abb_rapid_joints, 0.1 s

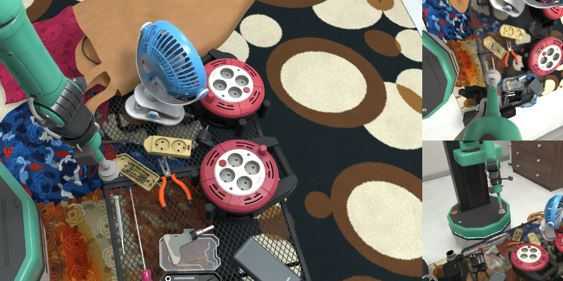R joints -1 18 54 94 38 -2 57, 451 1 168, 26 -2 -96, 96 -7 26, 40. Torso joints 434. Camera 413 -466 1123, 24 45 -86, 96 -24 14
MoveAbsJ [-0.9,18.1,54.0,94.1,38.0,-2.0,57.1], vmax, fine, tool0;
g_MoveTo 40.0;
Set_torso [434.4];

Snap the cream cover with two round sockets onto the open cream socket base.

MoveAbsJ [-4.7,15.4,60.3,87.5,30.6,-6.1,53.7], vmax, fine, tool0;
